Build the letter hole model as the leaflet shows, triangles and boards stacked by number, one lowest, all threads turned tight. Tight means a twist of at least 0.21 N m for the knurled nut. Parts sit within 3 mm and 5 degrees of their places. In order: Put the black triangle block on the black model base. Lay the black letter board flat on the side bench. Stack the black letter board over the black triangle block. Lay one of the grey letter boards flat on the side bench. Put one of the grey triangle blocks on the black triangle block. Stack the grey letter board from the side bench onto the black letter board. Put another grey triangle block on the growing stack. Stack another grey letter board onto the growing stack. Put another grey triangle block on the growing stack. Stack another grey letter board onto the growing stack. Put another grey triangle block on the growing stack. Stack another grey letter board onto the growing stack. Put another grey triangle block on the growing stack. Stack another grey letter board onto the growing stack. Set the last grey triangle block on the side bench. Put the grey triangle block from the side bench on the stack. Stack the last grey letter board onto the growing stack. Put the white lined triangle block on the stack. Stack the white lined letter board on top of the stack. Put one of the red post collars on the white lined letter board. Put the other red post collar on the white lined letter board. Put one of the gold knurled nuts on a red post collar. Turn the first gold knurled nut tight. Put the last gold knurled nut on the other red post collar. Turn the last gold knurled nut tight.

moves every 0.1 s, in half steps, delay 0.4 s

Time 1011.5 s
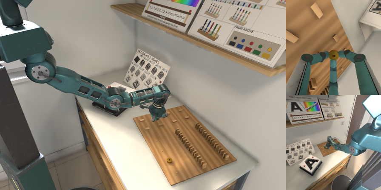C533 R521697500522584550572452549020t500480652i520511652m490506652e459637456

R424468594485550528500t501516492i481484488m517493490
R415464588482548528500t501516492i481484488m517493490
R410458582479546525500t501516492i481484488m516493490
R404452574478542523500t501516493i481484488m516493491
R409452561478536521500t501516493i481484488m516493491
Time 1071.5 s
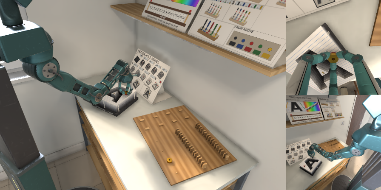C533 R468688550500600500472500404020t500482652i516509652m484509652e427649481

Rt500526485i468481476m532481475
Rt500511495i486492493m514492493
Rt500499500i500500501m500500501
R500498500t500499500i501500500m499500500
Rt500498499i501501499m499500499
Ri501501499m499500499
Rt500495500i504503499m496502499
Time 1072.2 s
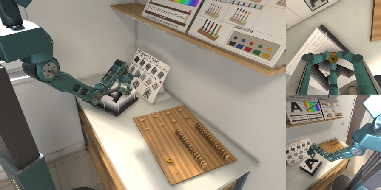C533 R468688550500600500464501407022t500481652i516509652m483510653e426649481

Rt500493501i507504500m494504500
Ri506503500
Rm497502500
R500500500500496500500
R500500500500472500500
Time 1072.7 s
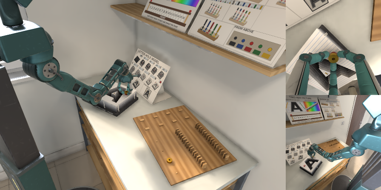C533 R468687550500600501465501406033t500475652i521512652m478512652e426649481

R500500500499444501500
R501500499499422501500
R501500499500410500500
R503500500500406500500
R501500501500404500500
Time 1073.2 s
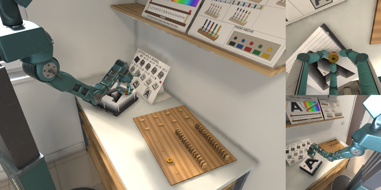C533 R468687550500600500485500401040t500472652i525514652m475514652e428648481

R500500500501402501500
R500500500501404501500
R501498501500414500500
R501498501500426500500
R500500500500454500500
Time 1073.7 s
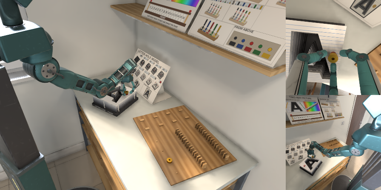C533 R468688550500600500559500419040t500472652i525514652m475514652e436641485

R497500500500482500500
hold
R500500500
hold
hold
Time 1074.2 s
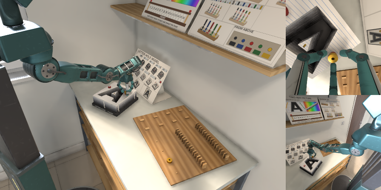C533 R468687550500600500595500469040t500472652i525514652m475514652e443623494

Rt500502500i499499500m502499500
Rt500505500i496498500m504498500
hold
Rt500505500i496498500m504498500
Rt500505500i496498500m504498500
Rt500505500i496498500m504498500
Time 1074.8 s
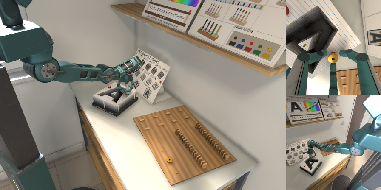C533 R468687550500600500595500469039t500473652i524514652m476514652e443623494

Rt500499500i496498500m504498500
Rt500499500i496498500m502499500
Rt500501500i499500500m501499500
Rt500514494i486492492m515491492
Rt500524488i474485482m527484482
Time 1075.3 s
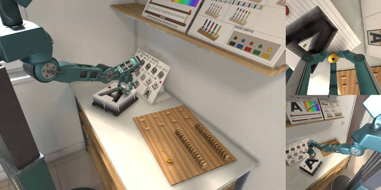C533 R468687550500600500595500469026t500480653i518511652m481511653e443623494

Rt500525486i471483479m530483478
R500498500500504500500i472484480m529483479
R501498499500528500500m529484480
R501498499500556500500i472484481
R500498500500578500500
R500498500501590499500
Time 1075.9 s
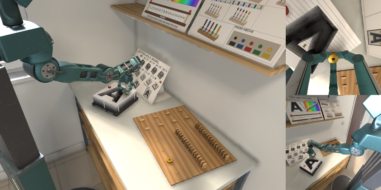C533 R468688550500600500595500468021t500481652i516509651m484509652e443623494

R501498499501596499500
R500498500500596500500t500526485i469483477m532482476
R500498500500596500500t500529482i466481473m535480472
R500498500501596499500t500532479i463479469m538478467
R500498500501586499500i463479469
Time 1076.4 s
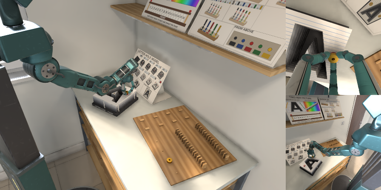C533 R468688550500600500559500419021t500481652i516509651m484510652e438638487

R500498500500574500500
R500496500500546500500t500530481i465480471m537480470
R500496500500518500500t500525486i471484479m531483478
Rt500523487i473485481m529484480
Rm529484480
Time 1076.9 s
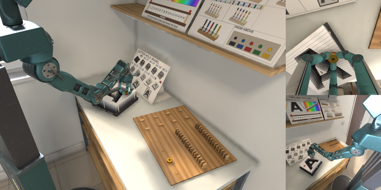C533 R468688550500600500478500402020t500482651i516509651m484509652e428648481

Rt500519491i477488486m524487485
Rt500507497i491495496m510495496
Rt500499500i500500501m500500501
Ri501500500m499500500
Rt500499499i501501499m499501499
Rt500498500i501501499m499501499
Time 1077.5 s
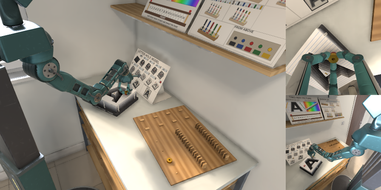C533 R468688550500600500465500406022t500481652i516509652m483510652e427649481

Rt500495500i504502499m496502499
Rt500494500i506503500m494503499
Rt500495500m496503500
hold
Ri502501501
R500502500
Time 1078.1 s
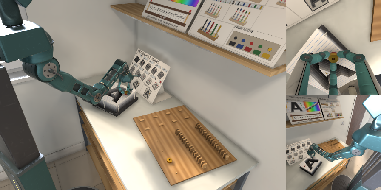C533 R468687550500600500465500406031t500476652i520511651m479512652e427649482

R500504500500496500500
R500502500500474500500
R499502499500446500500t500499501
R500500500500422500500
R500500500500408500500
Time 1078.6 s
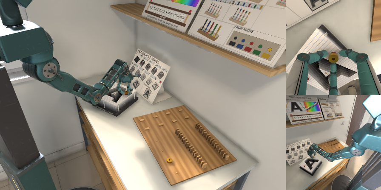C533 R468688550500600500466500406040t500473652i525514653m476514652e427649482

R503498500500404500500
R501500501500404500500
R501500501501404501500
R500498500501404501500
R500498500500412500500
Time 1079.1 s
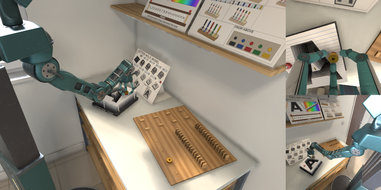C533 R468688550500600500526500404040t500471653i525514653m476514652e432646482

R501500501500426500500
R500500500500454500500
hold
hold
hold
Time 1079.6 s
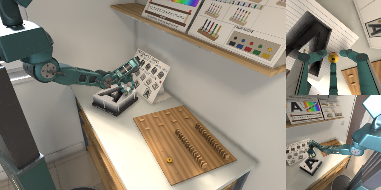C533 R468688550500600500590500456040t500471653i525514653m476514652e441630491

Rt500506500i495497500m504498501
hold
Rt500506500i495497500m504498500
Rt500506500i495497500m505497500
Rt500506500i495497500m505497500
Rt500501500i495497500m505497500
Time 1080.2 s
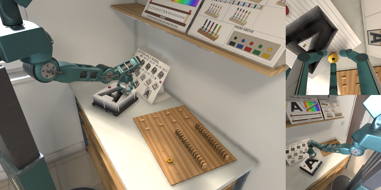C533 R468688550500600500595500469039t500473653i524514653m476514652e443623494

Rt500506497i494496497m506496497
Rt500519490i478487486m522487486
Rt500531481i465480472m535480472
Rt500535477i461478466m539478466
R501498501500514500500t500534478m538478467
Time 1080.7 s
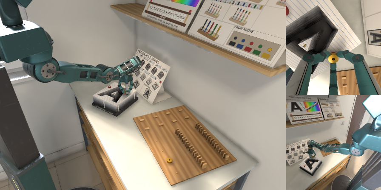C533 R468688550500600500595500469025t500480654i518510653m482511654e443623494

R501498501500542500500
R501498499500568500500
R501498499500584500500
R501498499500594500500
R500498500501596499500
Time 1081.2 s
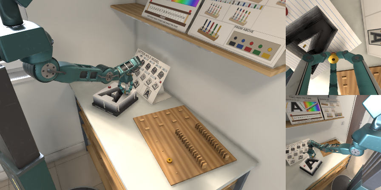C533 R468688550500600500592500461020t500482652i516509652m484510652e442628492

R500498500501596499500
R500498500500596500500
R500498500500592500500
R500496500500582500500
R500496500501562499500
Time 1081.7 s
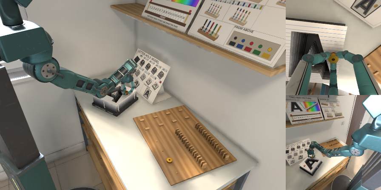C533 R468688550500600500543500410020t500482652i516509652m484510652e435642484

R500496500501532499500
hold
hold
Rt500527484i468481475m532481475
Rt500511495i486492493m514492493
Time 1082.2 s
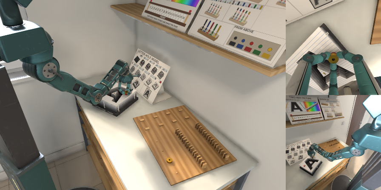C533 R468688550500600500468500405020t500482652i516509652m484510652e427649481

Rt500499500i500500501m500500501
Rt500499500i501500500m499500500
Rt500499499i501501499m499501499
Rt500498500i501501499m499500499
Rt500495500i504502499m497502499
Rt500493500i507504499m494503499
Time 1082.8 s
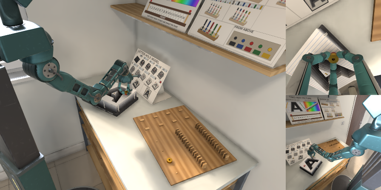C533 R468688550500600501465501406023t500481652i517510653m482510653e426650481

Rt500494500i506503500m495503500
hold
R499502499500496500500
R499502499499472501500
R500500500499444501500
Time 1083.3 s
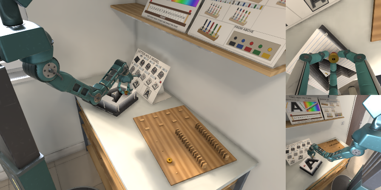C533 R468687550500600501465501406036t500474652i522513652m477513652e426649481

R501500501500424500500
R500502500500410500500
R501500499500404500500
R503498500500404500500
R501498501500404500500
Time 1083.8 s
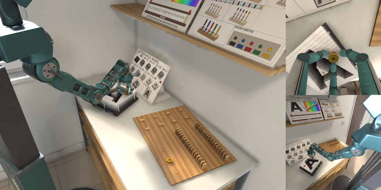C533 R468688550500600500492500400040t500472652i525514652m475514652e430647482

R501500501501404501500
R500500500501412501500
R500498500500426500500
R500500500500454500500
hold
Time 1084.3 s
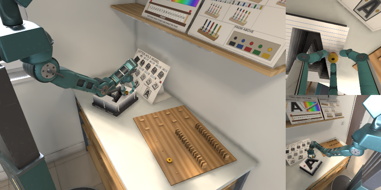C533 R468688550500600499565499424040t500472652i525514652m475514652e438638487

R500500500
hold
R500500500t500502500i499499500m501499500
Rt500505500i497498500m504498500
hold
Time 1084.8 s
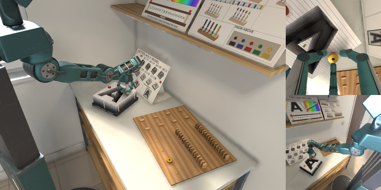C533 R468688550499600500595501469040t500472652i525514652m475514652e444623494

Rt500505500i496498500m504498500
Rt500504500i496498500m504498500
Rt500504500m504498500
Rt500505500i496498500m504498500
Rt500499500i496498500m504498500
Rm500500499
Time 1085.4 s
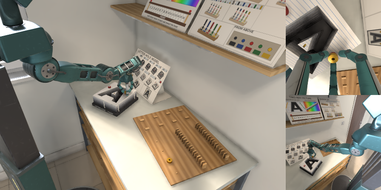C533 R468688550500600500595500469032t500477652i522512652m479512652e443623494

Rt500506498i495497498m507496497
Rt500521491i479488487m523487487
Rt500531483i467481474m535480474
R500500500500502500500t500530482i467481473m534480473
R501500501500526500500i467481474
R500498500500556500500t500524487i472484481m529483480
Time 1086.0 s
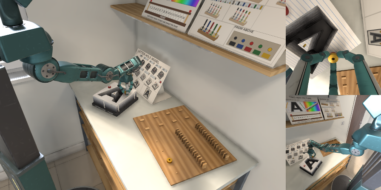C533 R468688550500600500595500469024t500480653i517510652m482510652e443623494

R501498499501578499500t500525485i471484479m531483478
R501498499500590500500
R500498500500596500500t500524487i473485481m529484480
R500498500500598500500t500527484i469483477m532482476
R500498500501596499500t500530481i466481473m536480471
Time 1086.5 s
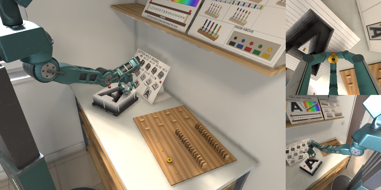C533 R468688550499600500587500450021t500482652i516509651m483510652e441629491

R500498500500596500500t500533478i463479469m539478467
R500498500500588500500i463479469m539479467
R500498500500574500500i463479469m539479467
R500498500501546499500t500531480i465480471m537480469
Rt500525485i470484479m532483477
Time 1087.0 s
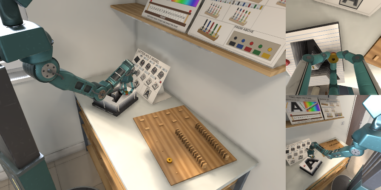C533 R468688550500600500518500402021t500482652i516509651m483510652e432646482

Rt500525486i471484480m531483478
Rt500524487i472485482m530484480
Rt500519490i477488486m525487485
Rt500508497i491495496m510495496
Rt500499500i500500499m499500500
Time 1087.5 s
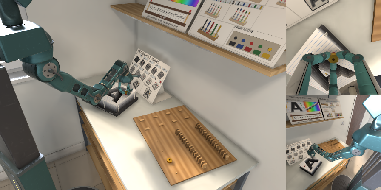C533 R468688550500600501465501406021t500482652i516509651m483510652e426650481

Ri501500500
Rt500499499i501501499m499501499
Rt500498499m499501499
Rt500495500i504502500m496502500
Rt500493500i507504500m494503500
Ri506503501
Rt500497500i503502501m498501500
R500500500499498501500
R499500499497474500500
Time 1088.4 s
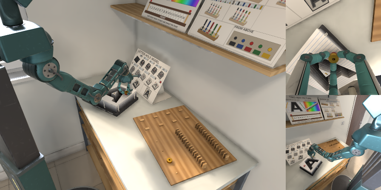C533 R468688550500600501465501406029t500478652i519511651m480512652e426649481

R500500500499444499500
R500502500500422500500
R500500500501410501500
R501498499501406501500
R503500500500404500500
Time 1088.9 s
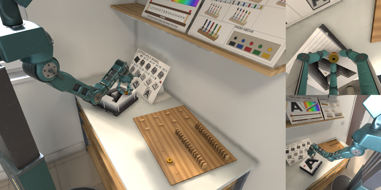C533 R468688550500600500472500404040t500472652i525514653m476514652e427649482

R501500501500404500500
R500498503500404500500
R500498500500412500500
R500500500500424500500
R500500500500454500500
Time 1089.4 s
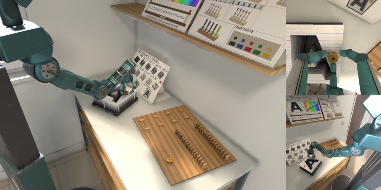C533 R468688550500600500558500419039t500472652i524514653m476514652e438638487

hold
R500500500500498500500
hold
hold
Rt500501500i498499500m501499500
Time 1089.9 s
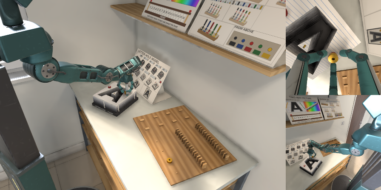C533 R468688550500600500595500469039t500472652i524514653m476514652e443623494

Rt500504500i496497500m504498500
hold
Rt500504500i495497500m504498500
Rt500504500i495497500m504498500
Rt500504500i495497500m504498500
Rt500504501i495497500m504498501
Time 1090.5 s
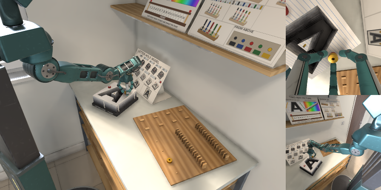C533 R468688550500600500595500469035t500475652i522513653m478513652e443623494

Rt500503499i494497497m505497498
Rt500516491i479488486m521488487
Rt500528483i466480472m534480473
R500500500500502500500t500531479i462478466m538478467
R500498500500526500500i463478467
R500498500500556500500t500530481i463479468m537479469
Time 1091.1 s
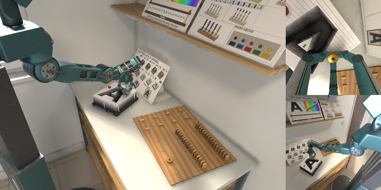C533 R468687550500600500595500469024t500479653i517510653m482511653e443623494

R500498500500578500500
R500498500500590500500
R500498500501596499500
R499498499501596499500
R499498499501598501500
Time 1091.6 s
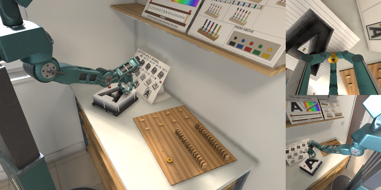C533 R468688550500600499587500450020t500482651i515509651m483510651e441630491

R500498500501596501500
R500498500501588499500
R499498501500574497500
R499498501500546500500
R499498501500518500500
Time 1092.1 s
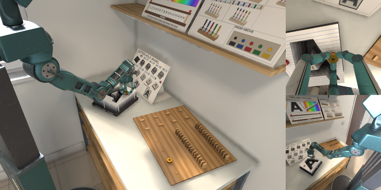C533 R468688550499600500509500400020t500482651i515509651m483510651e430647482

hold
hold
Rt500524486i469482476m531482476
Rt500510495i487492493m513492493
Rt500499500i500500501m500500501
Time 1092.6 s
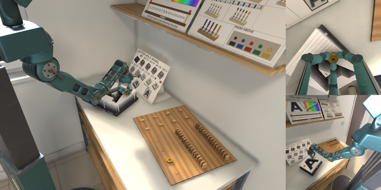C533 R468688550500600500464500407020t500482651i515509651m483510651e426649481

Rt500499500i501500500m499500500
Rt500499500i501500500m499501500
Rt500499500i501500499m499501499
R500500500t500495500i504502499m496502499
Rt500493500i507504499m495503500
Rt500495501
Rt500497501i504502501
R500500500500496500500
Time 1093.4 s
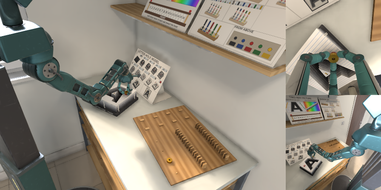C533 R468688550500600500465500406026t500479651i518511653m481511652e426649481

R500500500500472500500
R500500500500444500500
R501502499500424500500
R501502499499410501500
R503500500499404501500
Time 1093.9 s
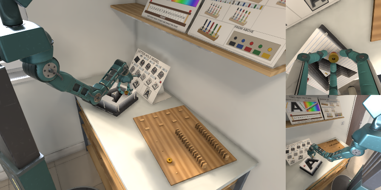C533 R468688550500600500466500406040t500472652i525514652m476514652e426649482

R501498501501404501500
R500498500501404501500
R500500500500404500500
R501500501500412500500
R501498501500426500500
